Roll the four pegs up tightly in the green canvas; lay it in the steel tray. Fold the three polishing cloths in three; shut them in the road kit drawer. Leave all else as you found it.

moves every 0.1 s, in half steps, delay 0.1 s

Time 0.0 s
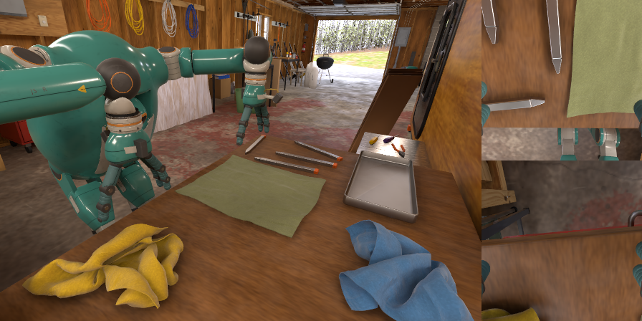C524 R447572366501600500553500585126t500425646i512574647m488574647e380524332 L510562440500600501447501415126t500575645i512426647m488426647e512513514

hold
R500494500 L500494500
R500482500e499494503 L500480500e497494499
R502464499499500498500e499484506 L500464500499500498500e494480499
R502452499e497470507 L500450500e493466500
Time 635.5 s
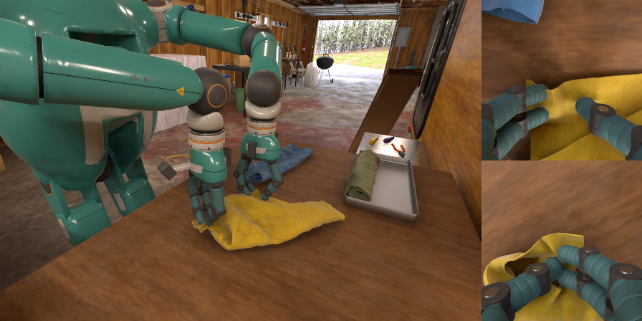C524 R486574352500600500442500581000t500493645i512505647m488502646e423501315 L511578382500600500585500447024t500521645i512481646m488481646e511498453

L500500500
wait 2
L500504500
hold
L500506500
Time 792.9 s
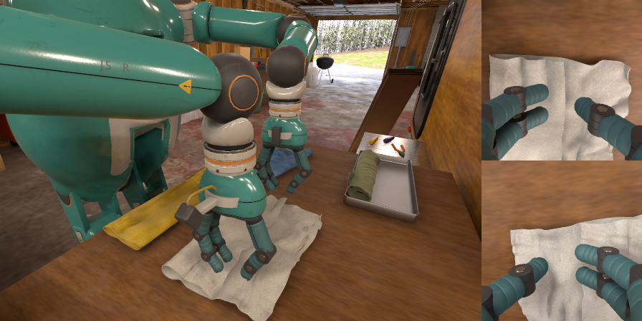C524 R500567318505600497416506554024t500479645i512520647m488520647e429498290 L524567370505600497584495446024t500521645i512480646m488480646e534492444

R520500490505500506500 L546510478505500506500
R515500493504500505500 L535508483502500503500
R510498497 L520504493501500502500
L506500498
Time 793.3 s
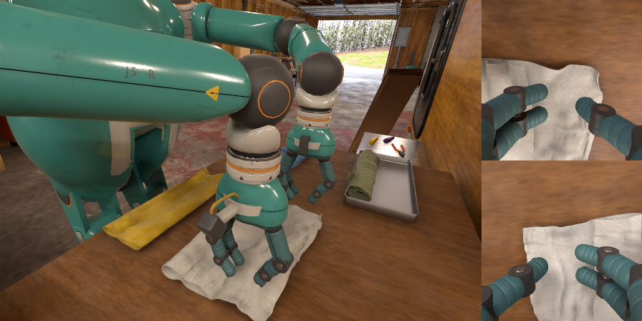C524 R504567316500600500416500554024t500479646i512520647m488520647e433498293 L533568366500600500584500446024t500521645i512480647m488480647e532494439

R500500500
hold
hold
hold
R506508495 L506508495
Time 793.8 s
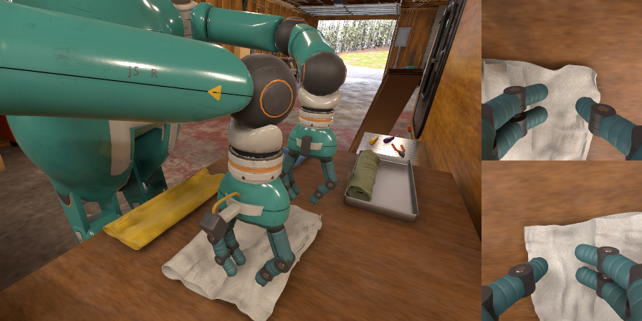C524 R505567316501600500416500554024t500479646i512520647m488520647e434498293 L534568366500600500584500446024t500521645i512480647m488480647e532494438

R511514492 L511514492
R514520492 L513522490
R516524491 L514524492
R511528494 L508526494
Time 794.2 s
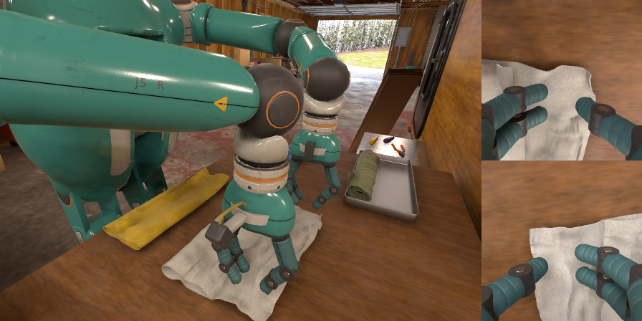C524 R507570314501600500416500554024t500479646i512520647m488520647e435500294 L536571364500600500584500446024t500521645i512480647m488480647e531496436

R503528498 L503528498
R500526500 L502526499
R500522500 L500522500
R500514500 L500514500
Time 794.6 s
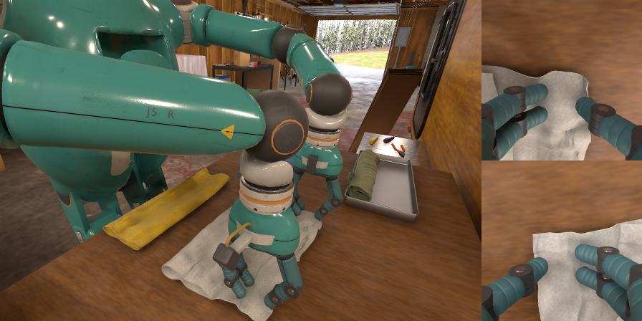C524 R508576314500600500416500554024t500479646i512520647m488520647e436503296 L537577363500600500584500446024t500521645i512480647m488480647e530499435

hold
hold
hold
L500502500
R500504500 L500504500
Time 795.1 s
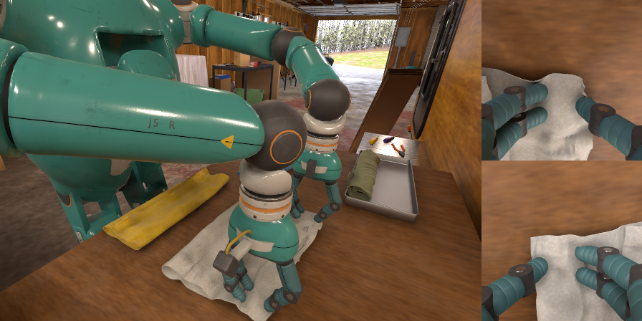C524 R508578314501600500416500554024t500479646i512520647m488520647e437504296 L537579363500600500584500446024t500521645i512480647m488480647e530500435

R500508500 L500506500
R500508500 L500508500
R500510500 L500510500
hold
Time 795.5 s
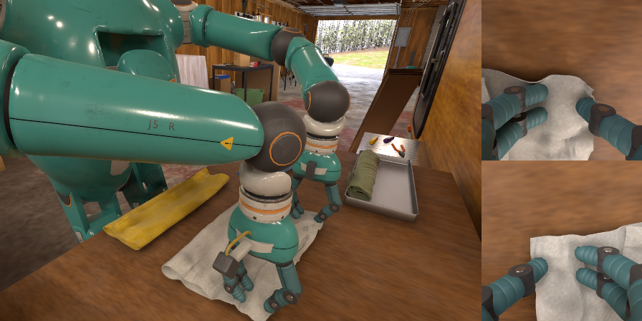C524 R508578314501600500416500554024t500479646i512520646m488520647e437504296 L537579363500600500584500446024t500521645i512480646m488480647e530501434

Rt500505500i500496500m500495500 Lt500496500i500504500m500505500
L500508500
R500508500t500505500i500496500 Lt500496500
Rt500505500i500496500m500496500 L501506502t500496500i500504500m500504500
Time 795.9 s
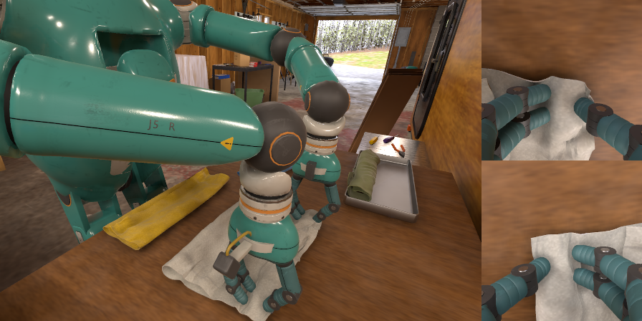C524 R508578314501600500416501554018t500482646i512517646m488516646e437504296 L537580363500600500584500446018t500518645i512483646m488484646e530501434

R497506500t500505500i500496501m500496501 Lt500496501i500503501m500504501
Rt500506500i500496501m500496501 L501504502i500503501m500504501
Rt500506500i500496500m500495500 Lt500496500i500504500m500505500
Rt500506500i500495500m500495500 Lt500495500i500505500m500506500
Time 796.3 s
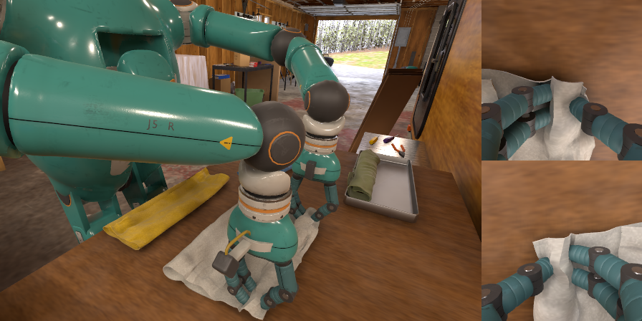C524 R508578314501600500416501554008t500487646i512512647m488512647e436504296 L536579363500600500584500446010t500515646i512487647m488488647e530501434

Rt500506500i500495500m500495500 Lt500495500i500505500m500506500
Rt500506500i500495500m500495500 Lt500495500i500504500m500505500
Rt500506500i500495500m500495500 Lt500495500i500504500m500505500
Rt500507499i500495500m500494500 Lt500495500i500505500m500506500
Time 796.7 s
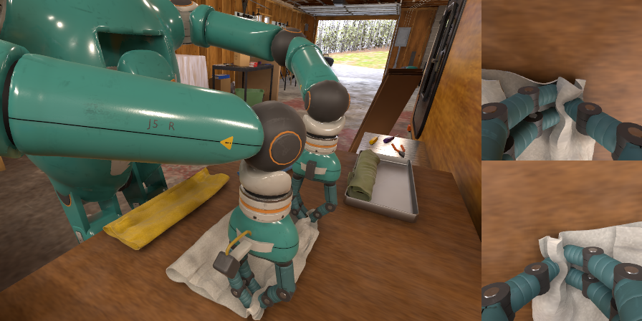C524 R508578314501600500416501554000t500492647i512508647m488507647e437504296 L537579363500600500584500446001t500510646i512491647m488494647e530500435

R497508500500500503500t500502498i500494499m500493499 Lt500500499
Rt500502498i500493499m500497499 Lt500500499i500506499m500505499
Rt500515493i500490495m500489495 Lt500487494i500509496m500510495
Rt500527487i500483491m500482491 Lt500475488i500516492m500517491
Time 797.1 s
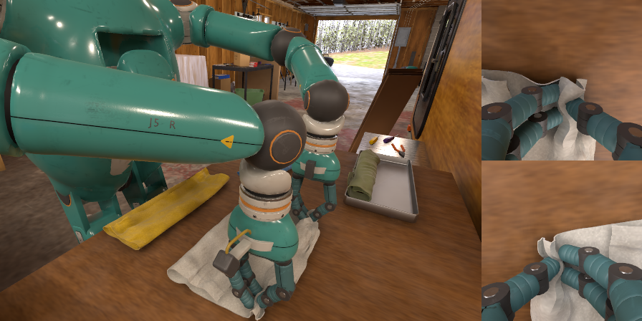C524 R508578314500600500416500554000t500490647i512505648m488505647e437504296 L536579364500600500584500446000t500511646i512493647m488497647e530500435

Rt500534479i500477486m500476486 Lt500468481i500522488m500523486
L500506500i500519489
R497506500i500478487
Rt500531480
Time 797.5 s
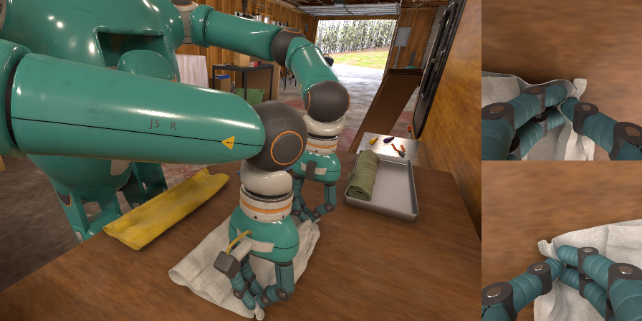C524 R508578314500600500416500554000t500493646i512504646m488505647e437504296 L537579363500600500584500446000t500507645i512497645m488498647e530501435

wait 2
R497500500 L498500501
R496494501 L497492502
R497486502 L497484502
R497480502 L497480502
R497484502 L495484504m500522487
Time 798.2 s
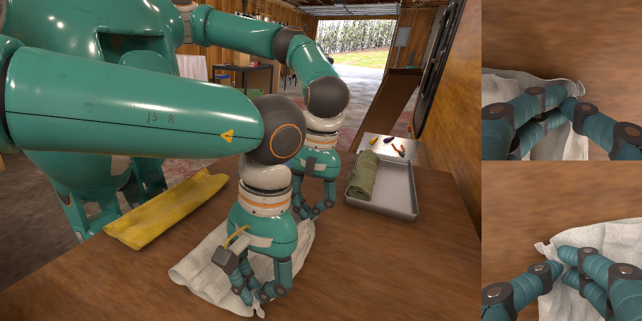C524 R507576314500600500416500554000t500494646i512504646m488505647e436503296 L536577364500600500584500446000t500507645i512497645m488498647e531499435

R497488502 L497488502
L498494501
hold
R500502500501500502500
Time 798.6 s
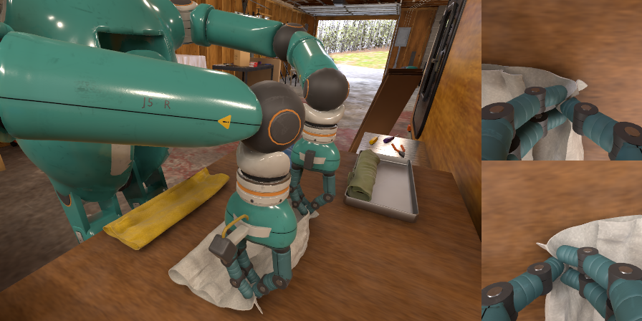C524 R507573314500600500416500554000t500494646i512504646m488505647e436502295 L536575364500600500584500446000t500507645i512497645m488498647e531498436

hold
hold
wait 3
L500502500500498500500
hold
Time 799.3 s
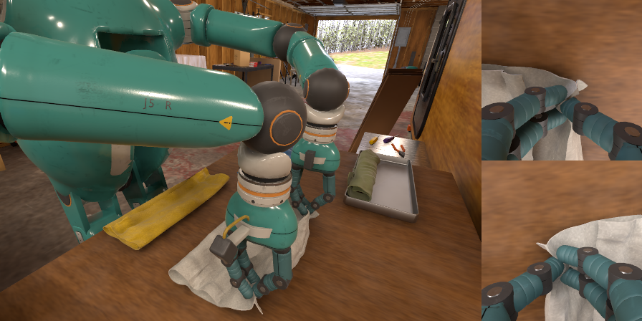C524 R507573314500600500416500554000t500494646i512504646m488505647e436502295 L536575364500600500584500446000t500507645i512497645m488498647e531498436

hold
R492490503499500498500 L494490505499500498500
R484480509496500495500 L486480508498500497500
R478472511495500494500 L483474511495500494500
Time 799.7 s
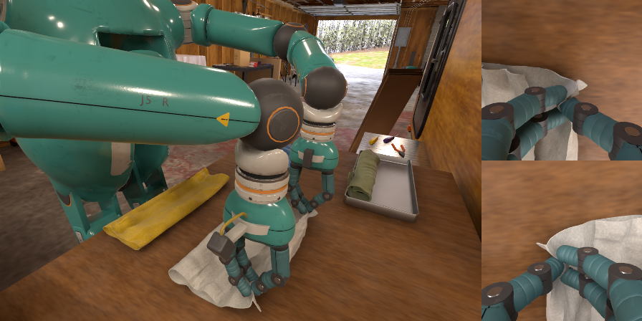C524 R506572315501600499416501554000t500494646i512504646m488505647e435501295 L535573365501600500585499447000t500507645i512497645m488498647e531497437

R474474515497500492500 L478476514495500494500
R472478516496500491500 L475480517494500492500
R471486517494500492500 L471484517496500491500
R472492519494500492500 L471492517496500491500
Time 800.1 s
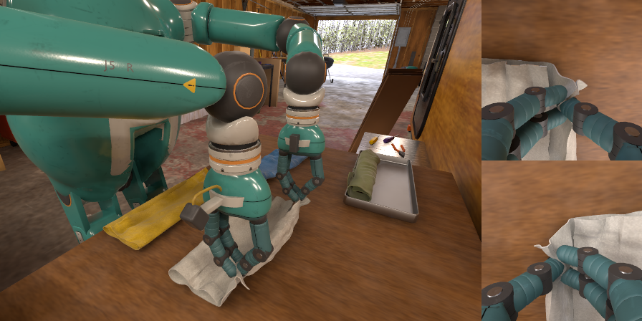C524 R500566318507600495416509553000t500494646i512504646m488505647e429498291 L530568368507600495585491447000t500507645i512497645m488498647e533493442

R472500519497500492500 L473500518494500492500
R471510517497500492500 L473510518494500492500
R472516519494500492500 L475516517496500491500
R473522518494500492500 L478524514497500492500
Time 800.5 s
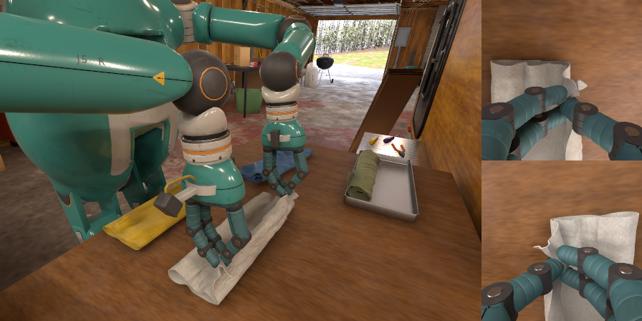C524 R494567322513599492417516553000t500494646i512504646m488505647e424498288 L524569371514599491584483448000t500507645i512497645m488498647e535492446

R478526514497500492500 L480528513495500494500
R481530512497500492500 L481530512495500494500
R486528508495498494500 L486526508495500494500
R491518504 L492518503
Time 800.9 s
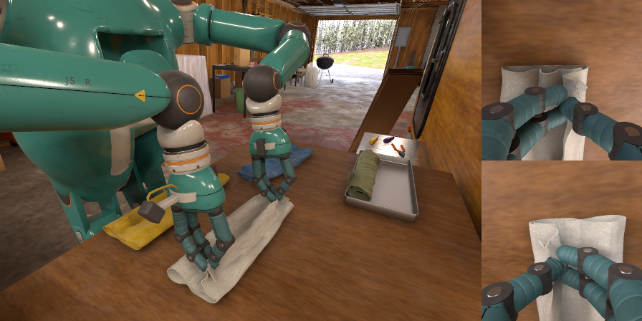C524 R490573325519597488418523552000t500494646i512504646m488505647e420501287 L520574374519597488583477449000t500507645i512497645m488498647e535496448

hold
hold
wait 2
Rt500527483i500482490m500479488 L498500501t500475485i500516491m500519488
R498502501t500513491i500493495m500491494 Lt500488493i500505496m500506494
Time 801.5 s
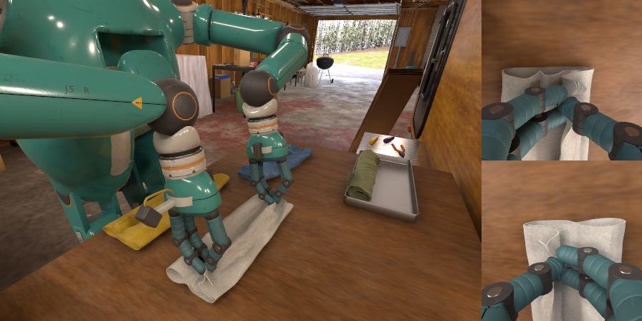C524 R489574325520597487418524552000t500494646i512504646m488505647e420502287 L519576374520597487582476449000t500507645i512497645m488498647e534497448

Rt500496498i500507499m500506498 L497500502t500504499i500492500m500492499
R497500502t500497500i500504501m500503500 L497500502t500505501i500494502m500493501
R495498504t500487501i500514502m500512501 L495500504t500515501i500485502m500485501
R494498502t500491501i500508501m500507501 L495498504t500508502i500493502m500492501
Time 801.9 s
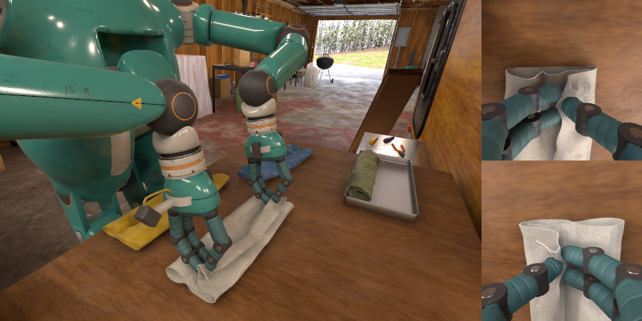C524 R489574326520597487418524552000t500491645i512508646m488509646e420503287 L519576375520597487582476449002t500510645i512491646m488491646e534497448

R492498503t500487500i500512500m500512500 L495498504t500511500i500489500m500489500
R494498505t500497500i500503500m500503500 L495498504t500503500i500496500m500496500
R495498504t500494500i500507500m500507500 L494500505t500506500i500494500m500494500
R495500504 L494500505
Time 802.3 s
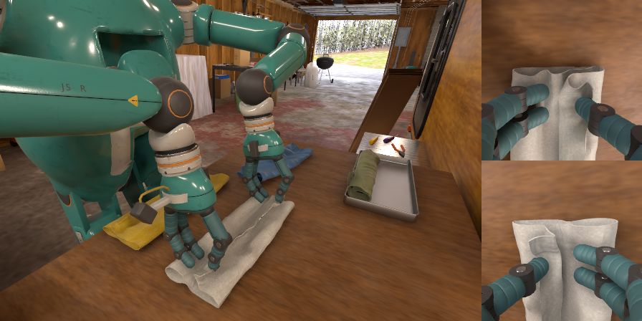C524 R488574326520597487418524552022t500480645i512519647m488518646e419502287 L518575375520597487582476449023t500521645i512481647m488481647e534497448

R495500504i500504500 L495500504
R495500504 L497500502t500501500
hold
hold
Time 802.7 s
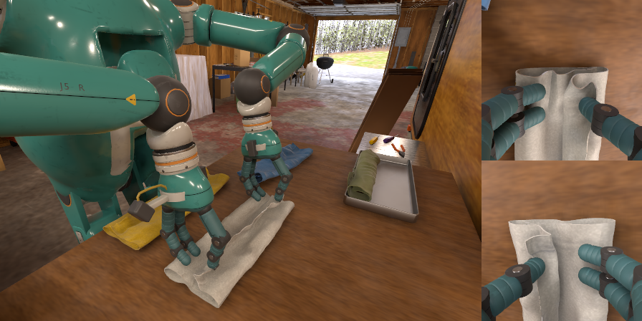C524 R486574327520597487418524552030t500476645i512523647m488523647e419502287 L517575376520597487582476449030t500524646i512477647m488477647e535497449

hold
hold
hold
L500498500
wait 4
R498494501 L498492501
R496486501 L496484501
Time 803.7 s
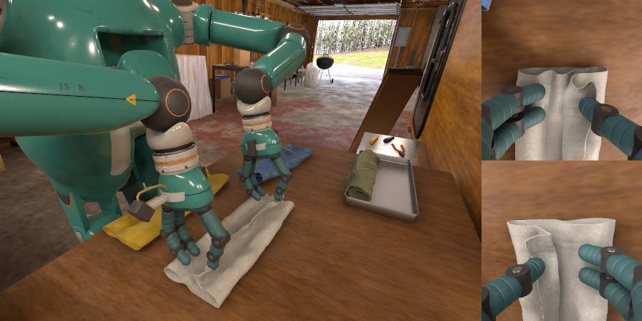C524 R486574327520597487418524552030t500476645i512523647m488523647e419502287 L517575376520597487582476449030t500524646i512477647m488477647e535497449

R496478501 L496480501
R498476501 L497478502e502480499
R504476499 L503478500
R508478494 L506478495
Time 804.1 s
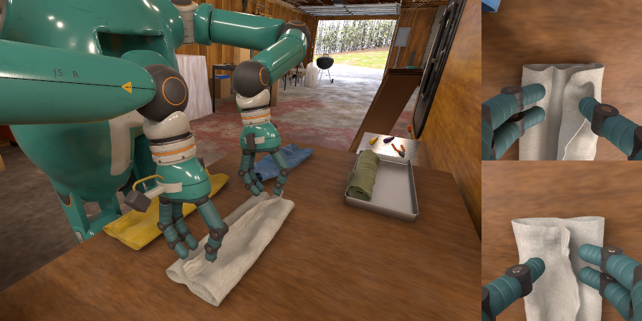C524 R486570327520597487418524552030t500476645i512523647m488523647e418500286 L516571377520597487582476449030t500524646i512477647m488477647e535494449

R510484493 L510482493
R508486494 L510484493
hold
L503498500
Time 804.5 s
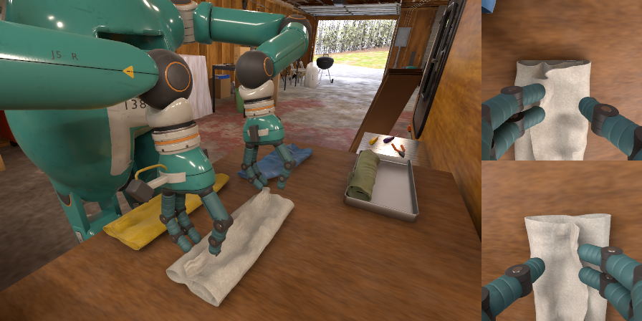C524 R487566326520597487418524552030t500476645i512523647m488523647e419498286 L517567375520597487582476449030t500524646i512477647m488477647e535492449

R500500500
L500500500
R502500499t500501500i500499500m500499500 L502500499t500499500i500501500m500501500
R508504494504502505500 L506504495504500505500
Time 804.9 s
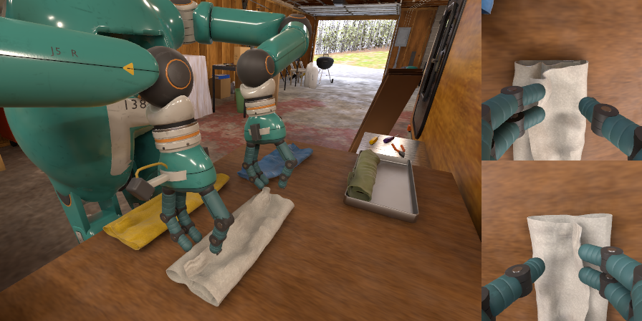C524 R488565326520597487418524552030t500476645i512523647m488523647e419498286 L518567375520597487582476449030t500524646i512477647m488477647e535491449

R514508489507502510500 L511508492507500510500
R518512487508500511500 L516512488510500513500
R519516485508500514500 L518516487509500516500
R514518489509500516500 L514518489509500516500
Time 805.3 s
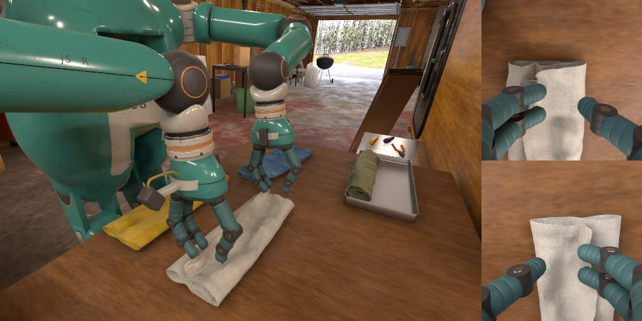C524 R490567324513599492417515553028t500477645i512522647m488522647e421498287 L520569373513599492584485448028t500523646i512478647m488478647e535492447

R510518493508500514500 L509518496508500514500
R502520499507500512500 L502520499506502511500
R496522501507500510500 L497522502504502509500
R492524503505500506500e505506504 L495522504505500506500
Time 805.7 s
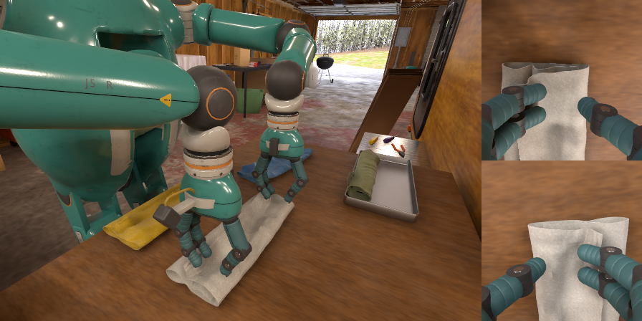C524 R492571323503600498416504554028t500477645i512522647m488522646e425500289 L522572373504600497585496447028t500523646i512478647m488478647e534495445

R492524503502500503500 L492522503504498505500
R494522505501500502500 L492522503
R494520505 L495522504500500500500
R497510502
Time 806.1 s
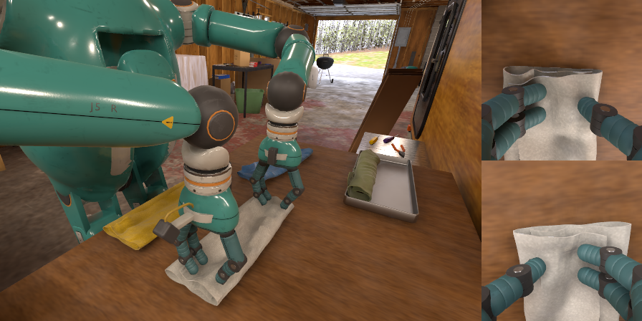C524 R490576324500600500416500554028t500477645i512522647m488522646e425502290 L520577373500600500585500447028t500523646i512478647m488478647e533498444

R500504500 L498504501
hold
Li500499500
hold
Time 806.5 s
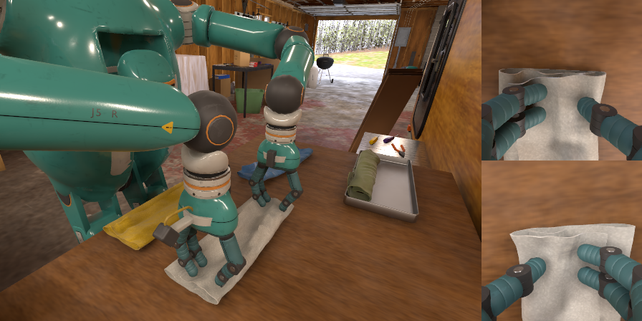C524 R490578324500600500416500554028t500477645i512522647m488522646e425503290 L520579374500600500585500447027t500523645i512479646m488478647e533499444

hold
hold
R500502500 L500502500t500501500i500498500
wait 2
R500504500 L502502499
Li500498501
R500502500 L500504500
hold
R495502504 L495502504m500499500
R489502506 L490502507
R484502509 L486502511
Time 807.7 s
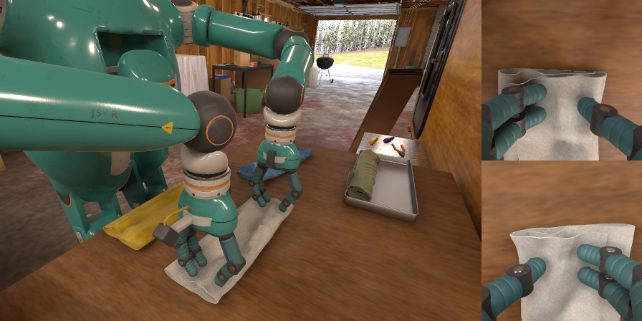C524 R490578324500600500416500554028t500477645i512521646m488522646e425503290 L519579374500600500585500447027t500523645i512479646m488478647e533499444

R481502512i500502500 L481502512
R477502513 L478502514i500497502
R475502514i500502501m500501501 L477502515
R475502514 L475502517
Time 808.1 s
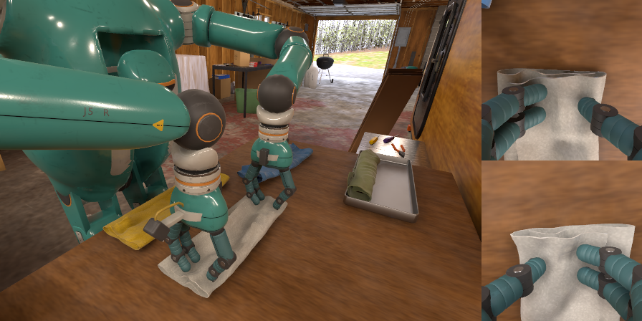C524 R486578326500600500416500554027t500477645i512521646m488521646e423503289 L516579376500600500585500447028t500523645i512479646m488478647e533499445

R477504515 L477504515i500496501
R478504514i500502501 L478504514
R481502512m500502500 L481502512i500495501
R485502507 L486502508t500500501
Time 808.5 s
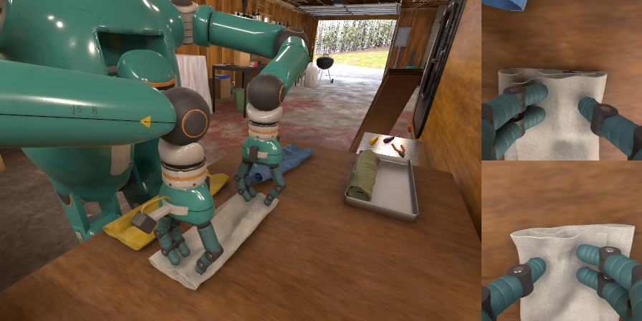C524 R482578329500600500416500554027t500477645i512521646m488521647e421503288 L512579379500600500585500447028t500523645i512480647m488478647e534500447

R491504504 L492502506i500495501
R494504502i500503501m500502500 L495502504i500495501
Li500495501
Rt500499500
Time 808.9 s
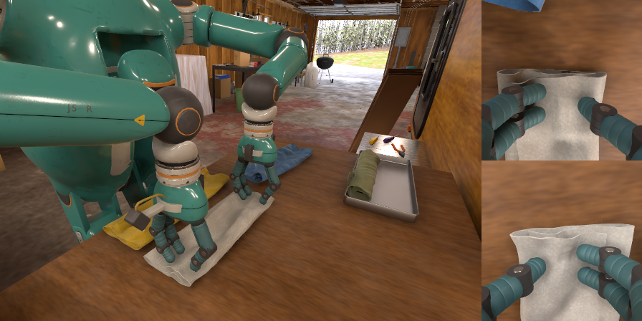C524 R479578331500600500416500554028t500477645i512521647m488522646e420503288 L509579380500600500585500447028t500523646i512478647m488478647e534500448

hold
R498500501t500499500i500504500m500502500 L498498501t500501499i500495501
R498478501t500499500i500505500 L498478501
R500454500498498501500t500496500i500508500m500505500 L501454502500502500500t500504499i500493501m500497500
R502440499i500504500m500503500 L502442506i500498500m500496500
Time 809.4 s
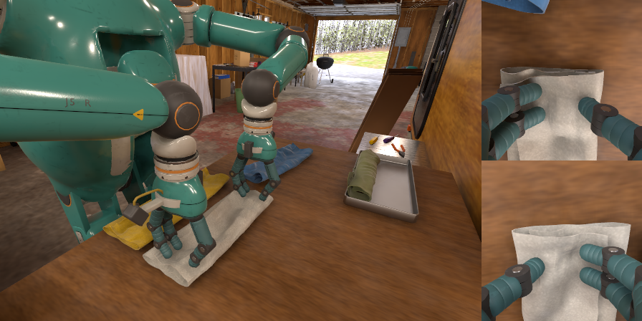C524 R479576331500600500416499554031t500476645i512524647m488524646e420502287 L509577381500600500585500447031t500524645i512474647m488478647e534499448

R497440502t500498500i500501500m500501500 L504442515i500501499
R491442504i500498500 L509442528
R488446504 L511446542
R486456505 L513456543
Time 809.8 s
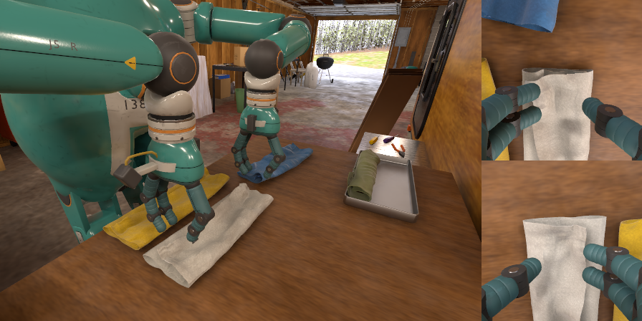C524 R478563331500600500415500553037t500473645i512527647m488526646e419495286 L510564384500600500584500446037t500527645i512473647m488474647e536491452

R488468504 L511468537i500501500
R493484500 L506484521
R497496500
R500500500
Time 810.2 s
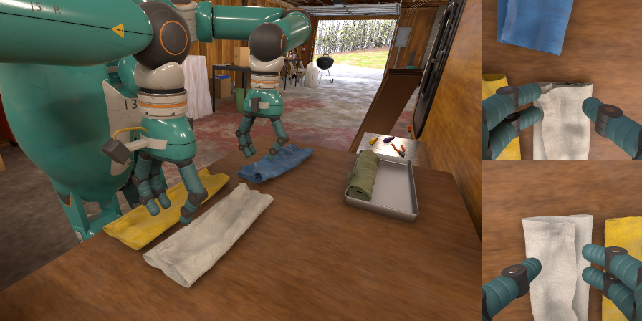C524 R475556332500600500415500553036t500473645i512526647m488526646e418491285 L512557392500600500584500446036t500527645i512474647m488474647e537486461

hold
L501500502
hold
B497501500
B489503500
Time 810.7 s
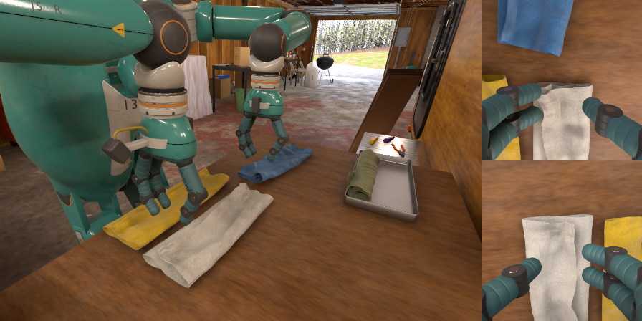C524 R475556332499600500415500553036t500473645i512526647m488526646e418491285 L512557392500600500584500446036t500527645i512474647m488474647e537486461

L498500501 B478507500
B466510500
B455513500
B448515500
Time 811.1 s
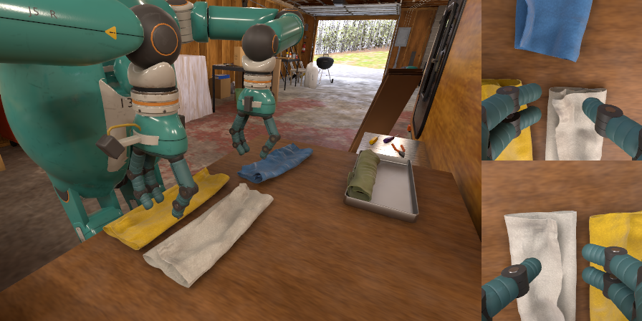C524 R472556337499600500415499553036t500473645i512526647m488526646e412491292 L508557396500600500584500446036t500527645i512474647m488474647e531486468

B442517500
B440518500
B438519500
B440518500
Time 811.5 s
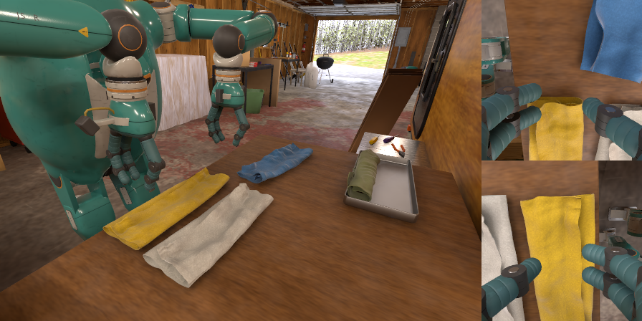C524 R452556358499600500415499553036t500473645i512526647m488526646e395491311 L489557417500600500584500446036t500527645i512474647m488474647e513486487

B444517499
B451515499
B459512500
B469509500
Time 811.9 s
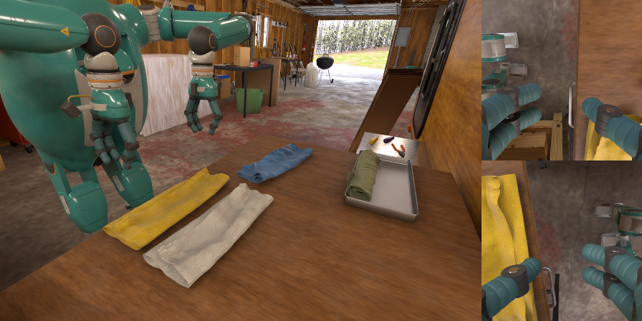C524 R435556377499600500415500553036t500473645i512526647m488526646e377491330 L471557437500600500584500446036t500527645i512474647m488474647e496486506

B480506500
B491502500
hold
hold
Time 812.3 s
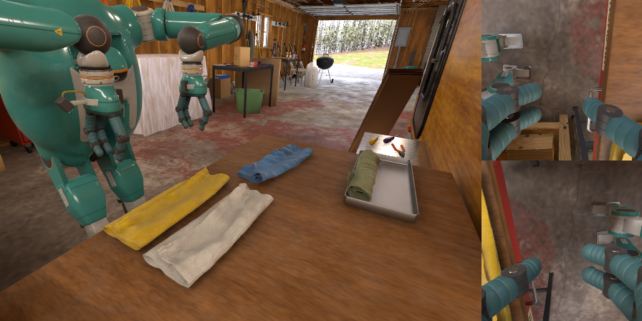C524 R428555385500600499415500553036t500473645i512526647m488526646e370491338 L465557445500600500584500446036t500527645i512474647m488474647e489486514

hold
hold
hold
hold
